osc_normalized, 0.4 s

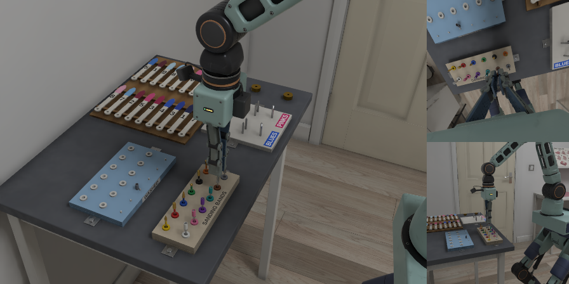R 438 -89 82, 0 0 -100, -16 -99 0, 6. Base. Camera 272 603 686, 19 -77 -61, -96 -26 2

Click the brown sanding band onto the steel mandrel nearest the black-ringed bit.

[0.000, 0.000, -0.047, 0.000, 0.000, 0.000, 0.99, 0.000, 0.000, 0.000]
